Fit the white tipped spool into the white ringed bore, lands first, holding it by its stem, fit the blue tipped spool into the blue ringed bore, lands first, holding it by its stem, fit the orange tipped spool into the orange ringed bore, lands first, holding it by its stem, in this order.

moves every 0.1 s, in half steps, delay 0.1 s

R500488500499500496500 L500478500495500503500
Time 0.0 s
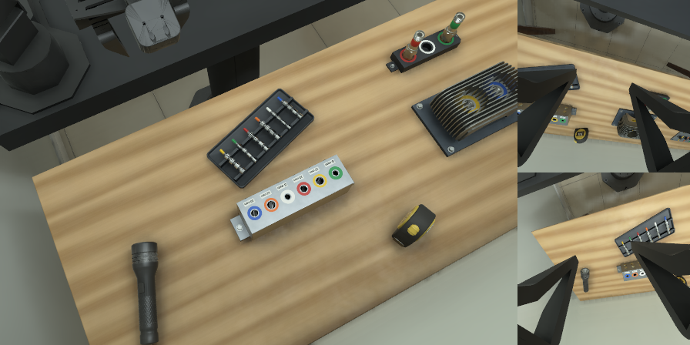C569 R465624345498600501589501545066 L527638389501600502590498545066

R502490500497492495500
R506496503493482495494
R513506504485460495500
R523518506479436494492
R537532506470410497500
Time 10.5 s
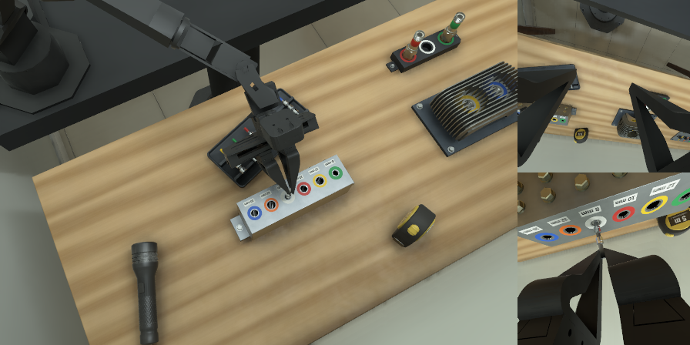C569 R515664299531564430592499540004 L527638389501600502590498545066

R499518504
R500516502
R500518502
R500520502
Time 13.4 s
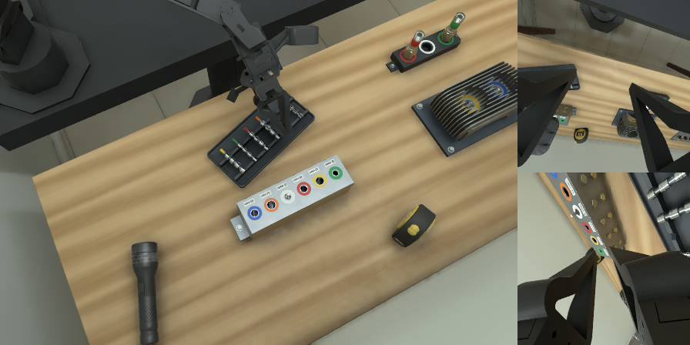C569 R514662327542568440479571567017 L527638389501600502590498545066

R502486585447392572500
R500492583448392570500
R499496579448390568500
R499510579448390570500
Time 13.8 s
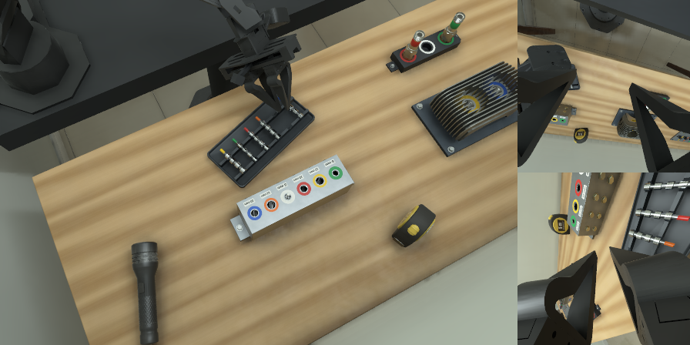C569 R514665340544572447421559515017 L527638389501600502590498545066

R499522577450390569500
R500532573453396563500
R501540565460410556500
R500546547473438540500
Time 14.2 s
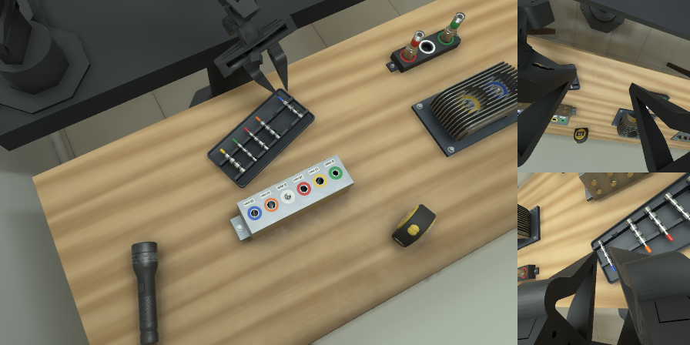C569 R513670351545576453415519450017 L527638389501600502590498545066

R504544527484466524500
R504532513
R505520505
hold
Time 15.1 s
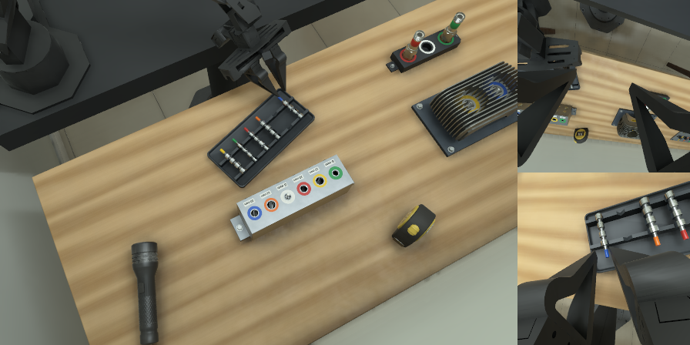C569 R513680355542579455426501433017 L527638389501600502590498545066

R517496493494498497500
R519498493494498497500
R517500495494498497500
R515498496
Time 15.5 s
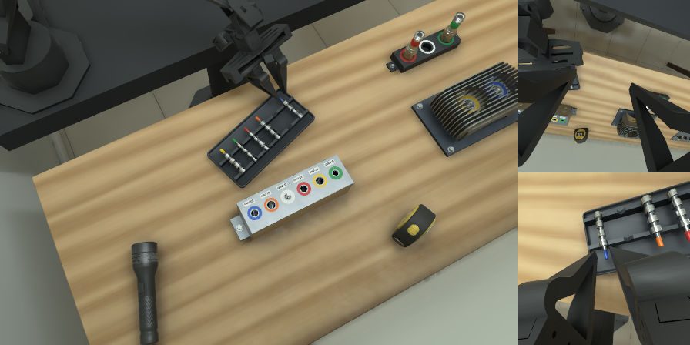C569 R513682354541578453426498433017 L527638389501600502590498545066

R514492498496500497500
R514488498
hold
hold
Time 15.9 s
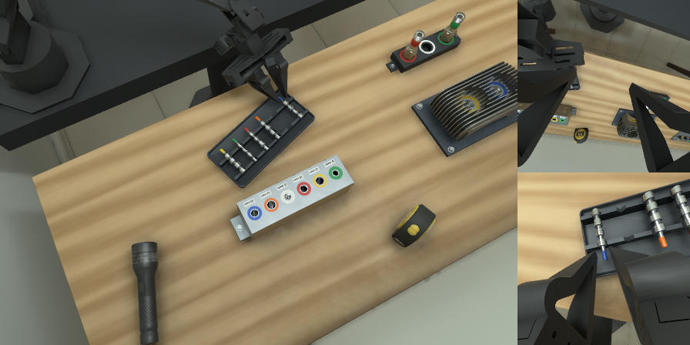C569 R513684354540578452426497433017 L527638389501600502590498545066

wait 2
R506486503499498496500
R498490502500496498500
R497492504
hold
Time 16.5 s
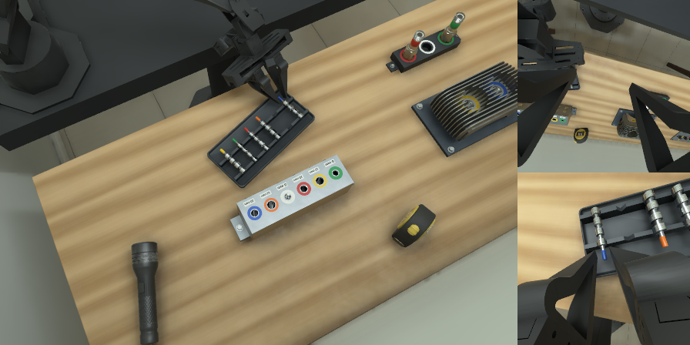C569 R513685354540579452427496432017 L527638389501600502590498545066

R502484500
hold
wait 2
R516464499498500489500
R525450496496502485500
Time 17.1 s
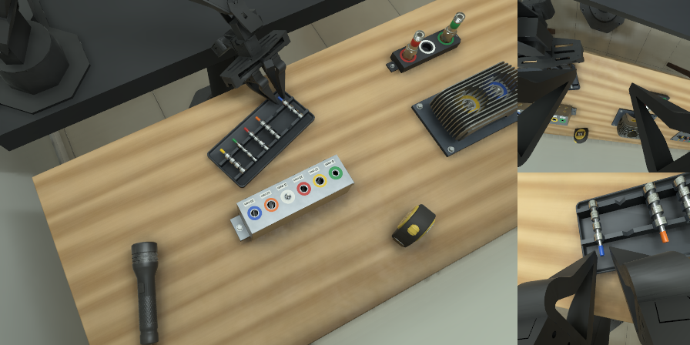C569 R512686354539579453427496432017 L527638389501600502590498545066

R527446496
R527448496498500486500
hold
hold
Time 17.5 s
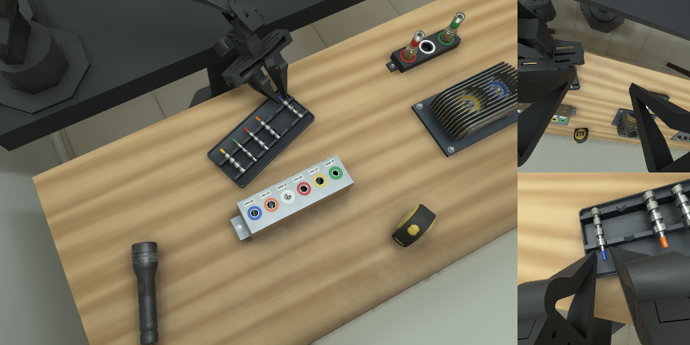C569 R514684354541578452426497432017 L527638389501600502590498545066

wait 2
R511464498499500492500
R504468499499500494500
R502470498
hold
R502470498
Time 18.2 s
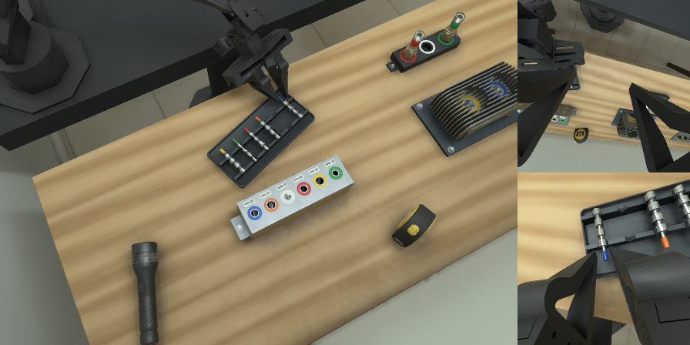C569 R514684354541578452426497432017 L527638389501600502590498545066

hold
hold
hold
R508466499499500492483
hold
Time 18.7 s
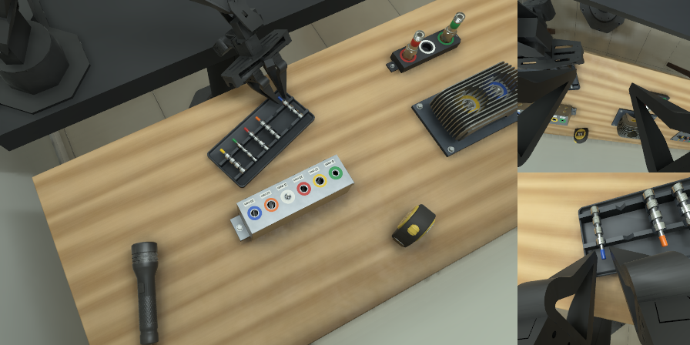C569 R513684354541578452427496432017 L527638389501600502590498545066

R506466499
hold
hold
hold
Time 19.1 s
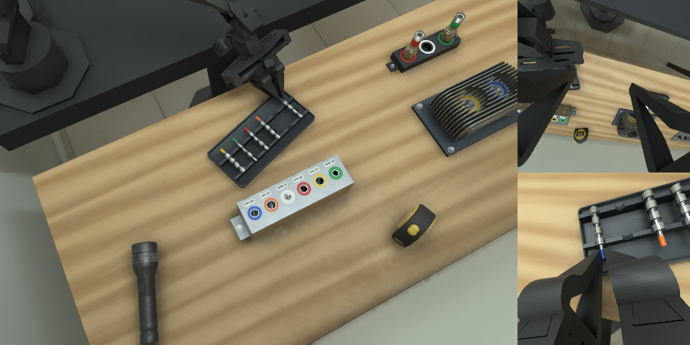C569 R513684354541578452427496432003 L527638389501600502590498545066

R507454495500502490500
R506436489500504486500
R503410472502512476500
R498386451508526467500
R494374424519554448500
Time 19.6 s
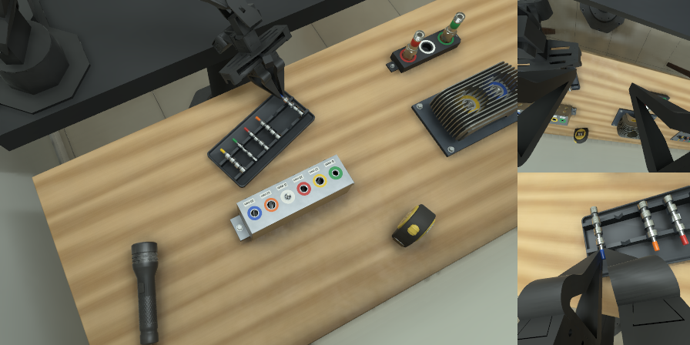C569 R513679353543576452425501434004 L527638389501600502590498545066

R493370406531578434500
R488382401541596424500
R488392403544600420500
R489402409546602418500
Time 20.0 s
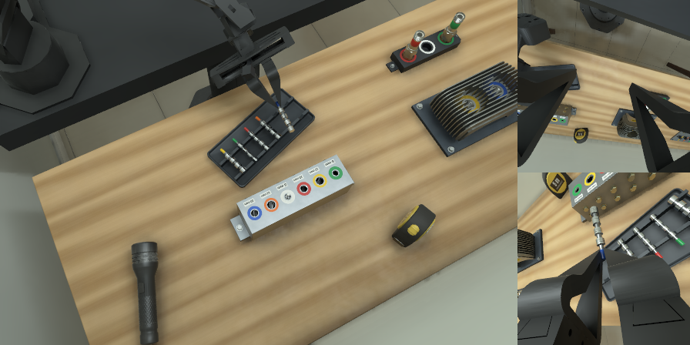C569 R511666339544572446410535474004 L527638389501600502590498545066

R488414413544602418500
R488428413544602418500
R488440415544602418500
R488442415542600416500
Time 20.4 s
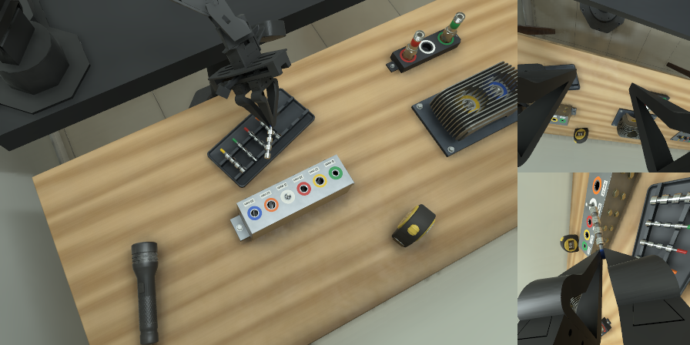C569 R508659327539570440435567536004 L527638389501600502590498545066

R488442415540600415500
R487444417538600415500
R487450419536600415500
R487456419536600415500
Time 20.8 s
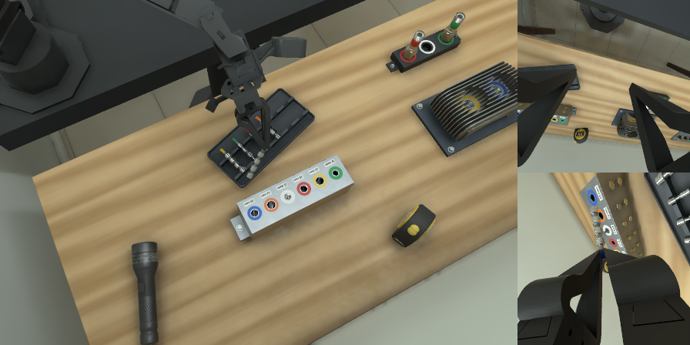C569 R505654314534568435500569572004 L527638389501600502590498545066

R487460417535600413500
R488460415533600412500
R487462417531600412500
R488470423528592417500
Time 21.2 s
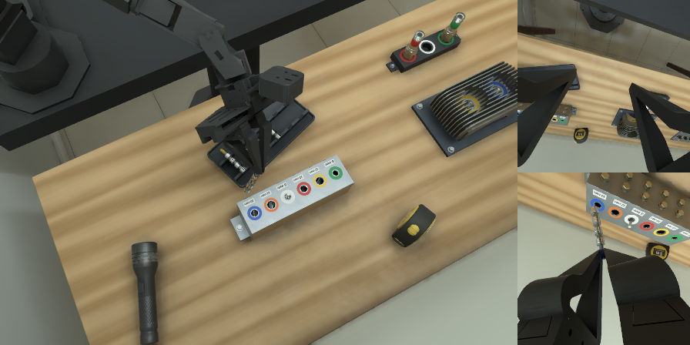C569 R502651302528568432567537564004 L527638389501600502590498545066

R491482434522582429500
R494502450514558450500
R495516467507534471500
R499514480
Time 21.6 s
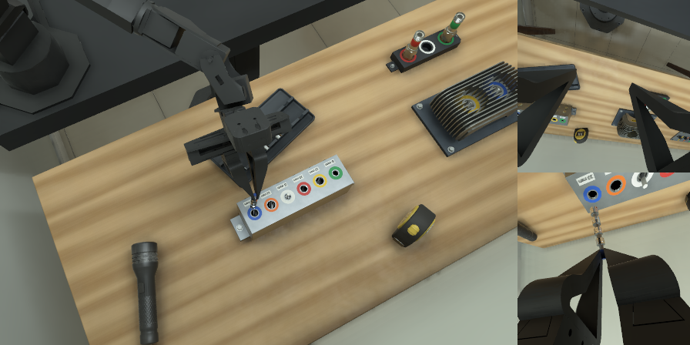C569 R500653293521568430595502531004 L527638389501600502590498545066

R502506488
hold
hold
hold
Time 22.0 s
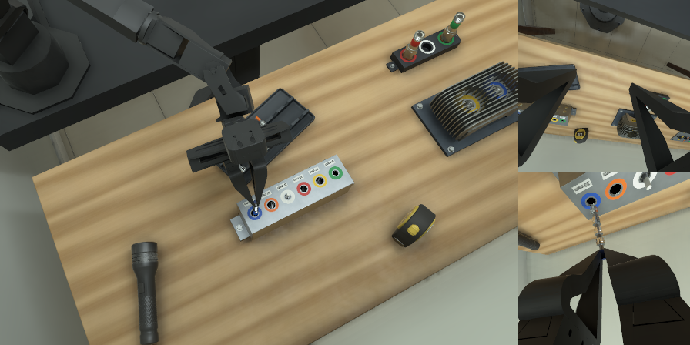C569 R500656292521568430596499528004 L527638389501600502590498545066

hold
R499488496496500497500
R500490500496498497500
R500494500
R500498500
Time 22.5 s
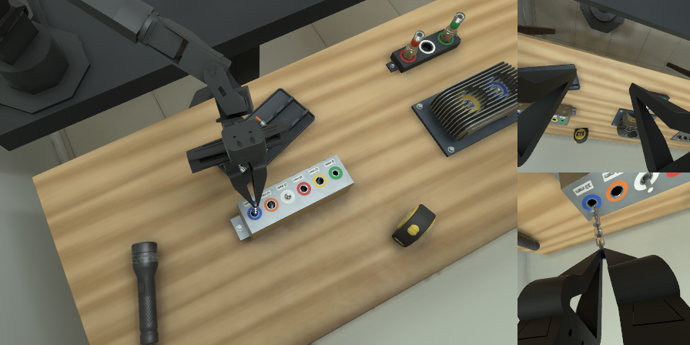C569 R500657292521568430596499528004 L527638389501600502590498545066

R500498500
R500496498
R502494498
hold
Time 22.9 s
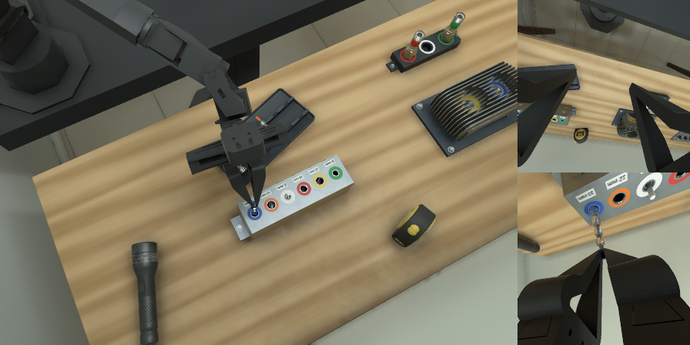C569 R500659292522568430596499528004 L527638389501600502590498545066

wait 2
R502492498
R502496500498498498500
R502502500
R502504500
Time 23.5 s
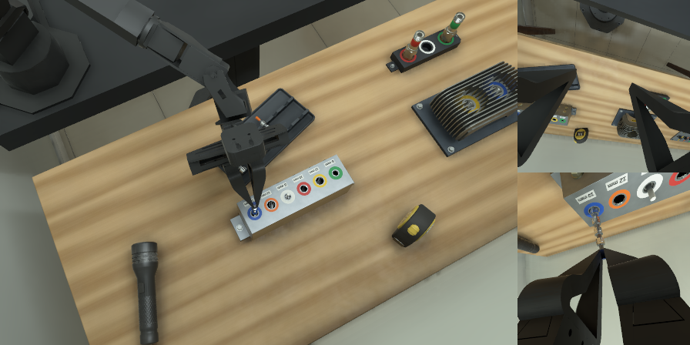C569 R500659292522568430596499529004 L527638389501600502590498545066

R502506500
R502506500
R502512502
R500516502
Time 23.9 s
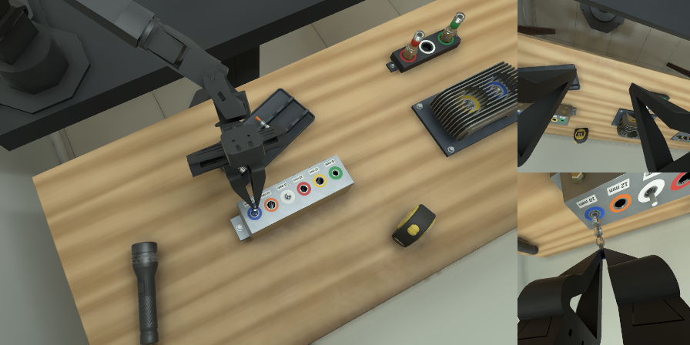C569 R500660292522567429596499529003 L527638389501600502590498545066

R499514504
R499516504
R499516504500500500500
hold
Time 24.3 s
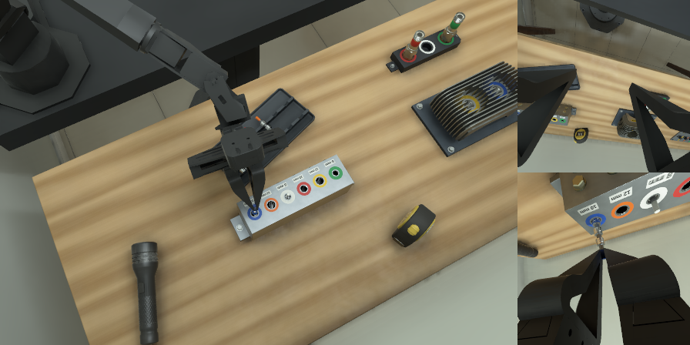C569 R500663292523567429596499529004 L527638389501600502590498545066

hold
hold
R501506504
R501512504
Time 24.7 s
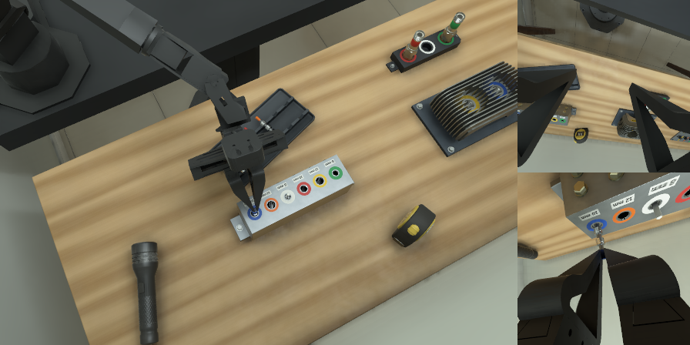C569 R500664292523566429596499530004 L527638389501600502590498545066

R502518502
R500516502
R500514502
R500512500
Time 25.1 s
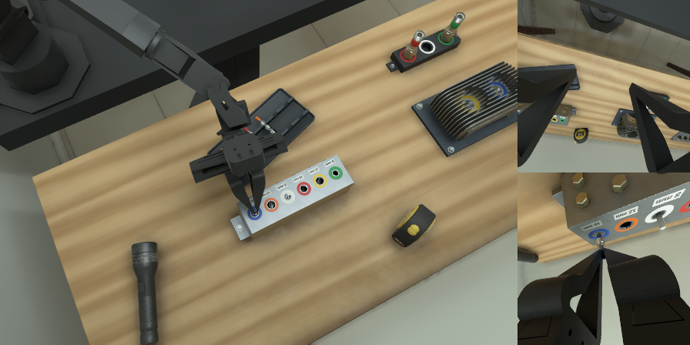C569 R500667292522567429596499529004 L527638389501600502590498545066

R500516500498502498500
R502518498
hold
hold
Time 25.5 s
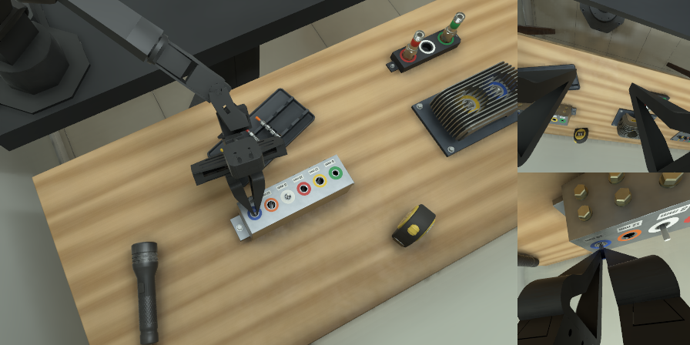C569 R500670292522567429596499529004 L527638389501600502590498545066

hold
R504492501500502500514
R506486499502502500500
R506482499
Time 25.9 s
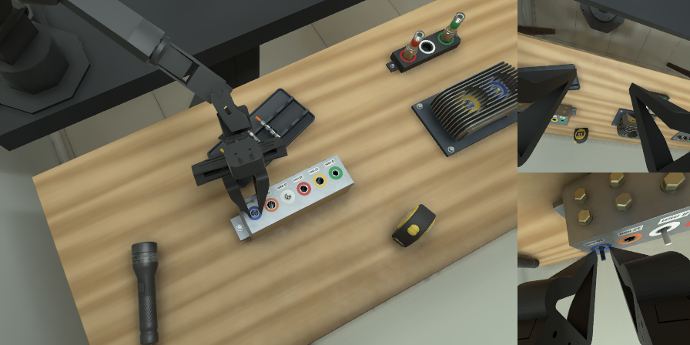C569 R500671292522567429596499529017 L527638389501600502590498545066

hold
hold
hold
hold
R509454497495500491500
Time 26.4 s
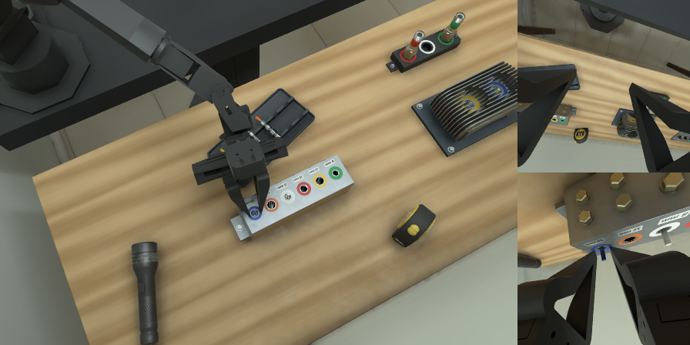C569 R500671292520568430596500528018 L527638389501600502590498545066

R510428504492496488500
R510408526488482498500
R510394550484462512500
R512406573478438537500
R513428583472418556500
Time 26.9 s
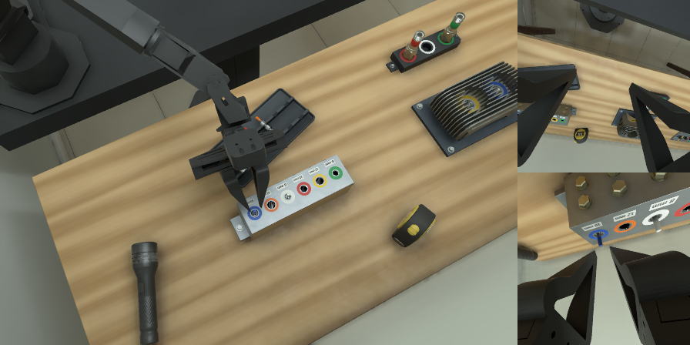C569 R500665294523566429594504534018 L527638389501600502590498545066

R511448583466408567500
R508460576465404573500
R504466572464402573500
R505470570462402573500
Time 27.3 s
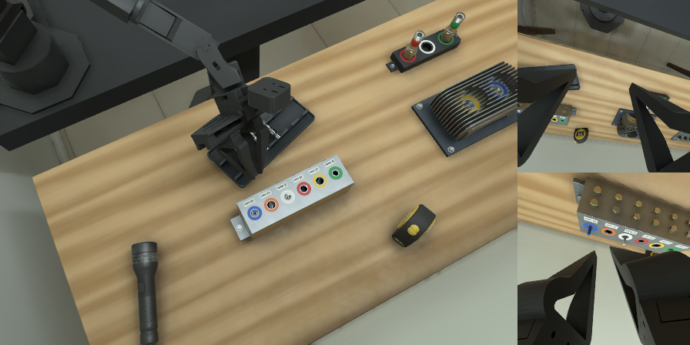C569 R501660307531567433559542569018 L527638389501600502590498545066

R505472568460402570500
R505476568458400570500
R507480568456400570500
R507484566456400568500
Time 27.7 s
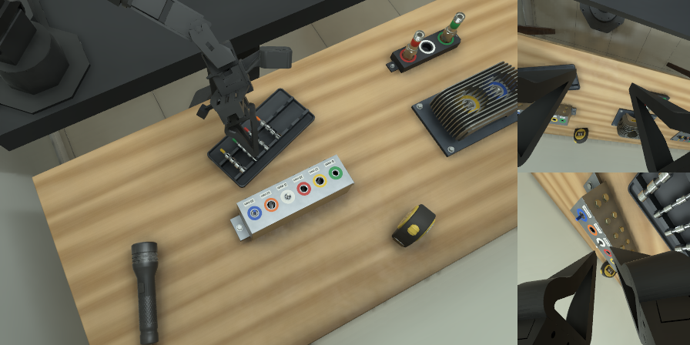C569 R501661317537569438491569572018 L527638389501600502590498545066

R507488566455400565500
R507490566455398565500
R506492564453398563500
R506498564453396563500
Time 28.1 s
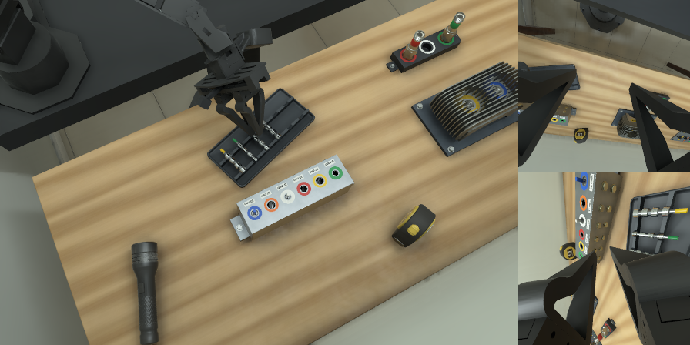C569 R501663327541572444430564531018 L527638389501600502590498545066

R504508563453396561500
R504520563455396561500
R504526561460404556500
R505530556465416549500
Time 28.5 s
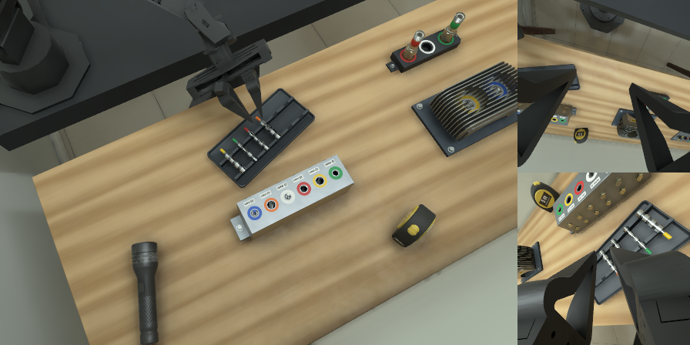C569 R501668336544575450410531468018 L527638389501600502590498545066

R506538537476442535500
R507542521487468520500
R507532507
R506520501
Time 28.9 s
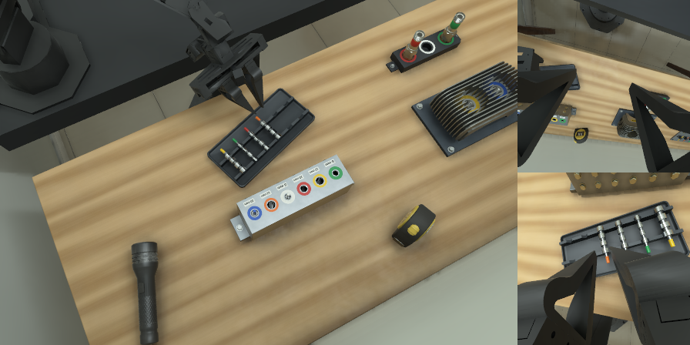C569 R502674343543578455425504434018 L527638389501600502590498545066

hold
hold
hold
hold
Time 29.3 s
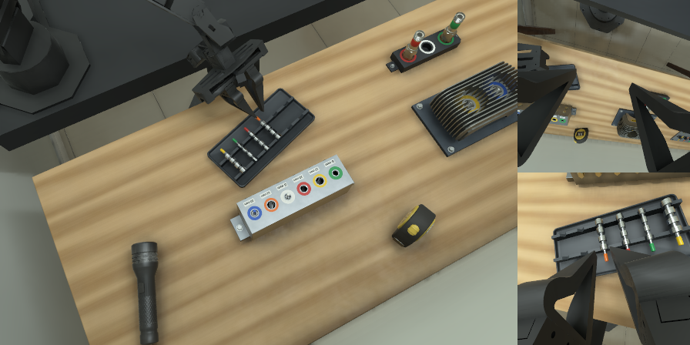C569 R502678343543578455426501433018 L527638389501600502590498545066

R504500501498500498500
R502508498498502498500
R502518498
R504522501
R504522503
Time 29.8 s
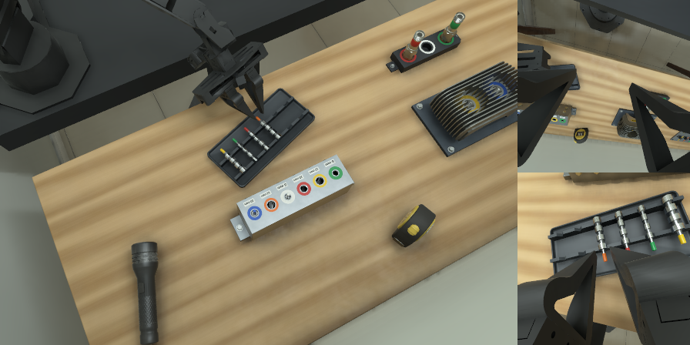C569 R502679342542578454425501434018 L527638389501600502590498545066

R504518503
hold
R504502503
hold
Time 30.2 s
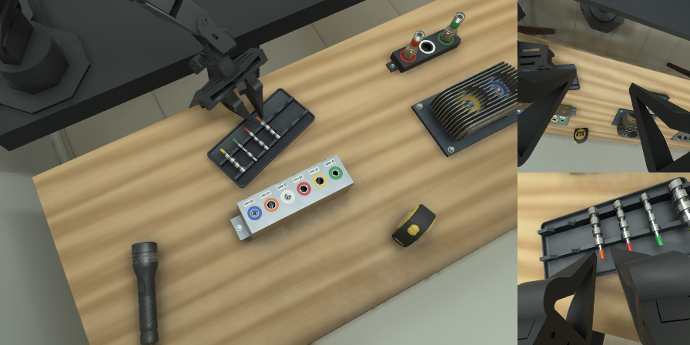C569 R501684342542578454425501434018 L527638389501600502590498545066

hold
hold
R504492503500500498483
R506494503
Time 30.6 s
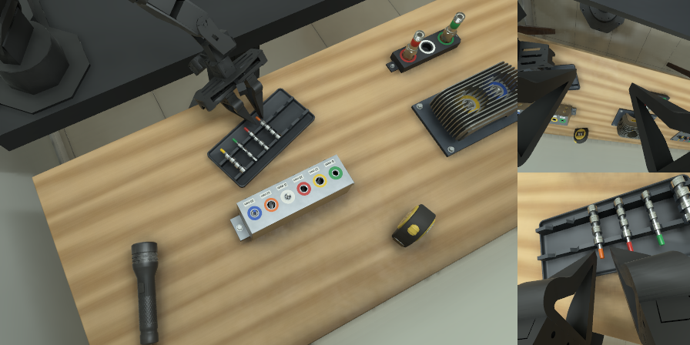C569 R501684342542578454425501433018 L527638389501600502590498545066

hold
R506492501
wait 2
R509466497499500492500
R512438492498504486500
R514402476501514472500
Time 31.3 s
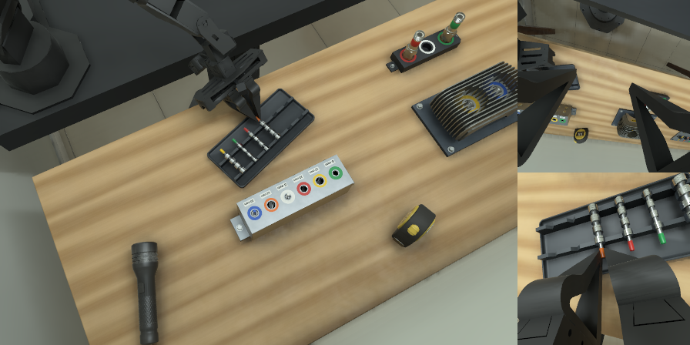C569 R501684343542578454425501434004 L527638389501600502590498545066

R519368457505532456500
R519360434520560439500
R517366420535584427500
R516388415546600420500
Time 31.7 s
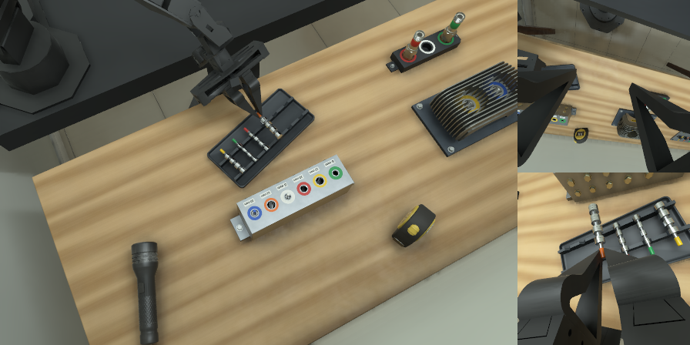C569 R503673339547574451418516446004 L527638389501600502590498545066

R514408417552606419500
R515420419553606415500
R515428421553606414500
R517436424553606414500
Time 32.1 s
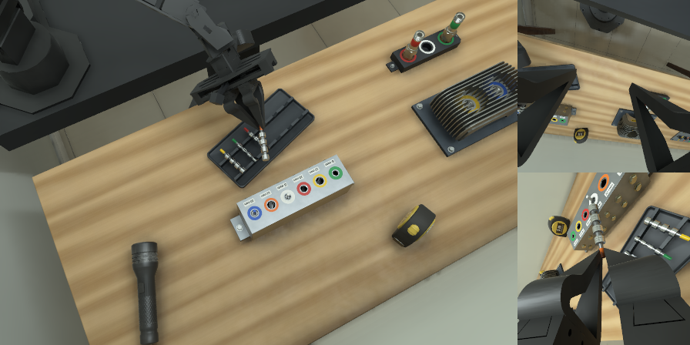C569 R504662327546569444419558506004 L527638389501600502590498545066

R518442426553604414500
R518446428553604414500
R516448430551604411500
R512452427551604411500
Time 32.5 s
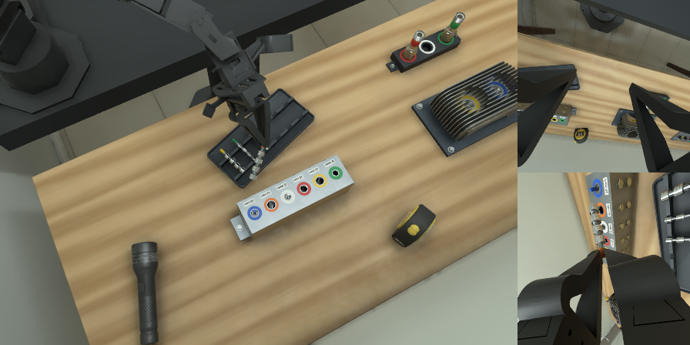C569 R506655316542567438473574562004 L527638389501600502590498545066

R510456427549604411500
R508460426548602409500
R506464430545602410500
R507470434540596415500
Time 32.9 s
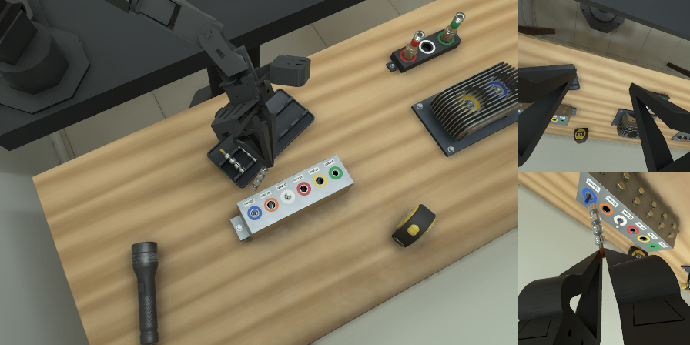C569 R507652306536567435547547575004 L527638389501600502590498545066

R506478442537584425500
R505496456525560447500
R501512468513536468500
R501512480
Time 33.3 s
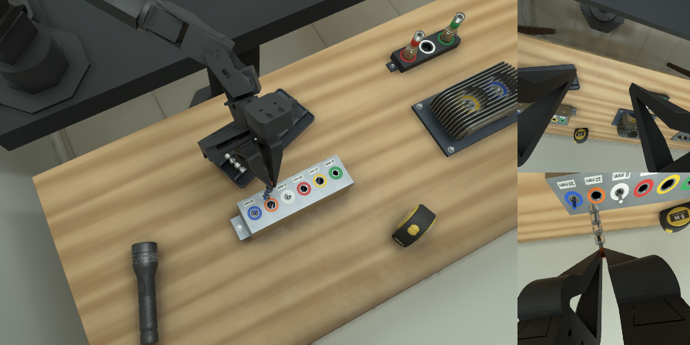C569 R507652297531568434589505546004 L527638389501600502590498545066

R504502488
R503494492
hold
hold
